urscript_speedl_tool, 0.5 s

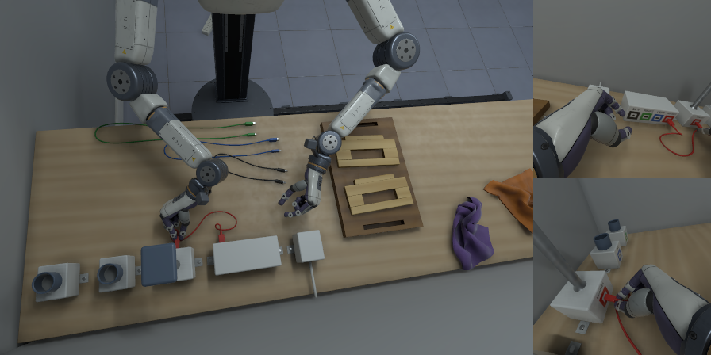R -150 873 85, 2 66 -75, -100 0 -3, 0, tips 13 36 125, 17 51 125, 6 45 64, -10 43 57, -22 42 52. L 159 821 165, -72 56 -41, -37 18 91, 12, tips 15 -28 124, 15 -66 125, 6 -44 74, -10 -41 66, -22 -39 59. Base. Camera 907, 12 95 29, 99 -13 0

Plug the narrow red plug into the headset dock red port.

speedl(in_tool([0.006, 0.007, 0.006, 0.00, 0.00, 0.00]), a=5) # right
rq_move(254) # right
set_thumb([0.000, 0.000, 0.000]) # right
set_index([0.000, 0.000, 0.000]) # right
set_middle([0.000, 0.000, 0.000]) # right
set_ring([0.000, 0.000, 0.000]) # right
set_little([0.000, 0.000, 0.000]) # right
speedl(in_tool([0.000, 0.000, 0.000, 0.00, 0.00, 0.00]), a=5) # left
rq_move(223) # left
set_thumb([0.000, 0.000, 0.000]) # left
set_index([0.000, 0.000, 0.000]) # left
set_middle([0.000, 0.000, 0.000]) # left
set_ring([0.000, 0.000, 0.000]) # left
set_little([0.000, 0.000, 0.000]) # left
set_base([0.000, 0.000, 0.000])
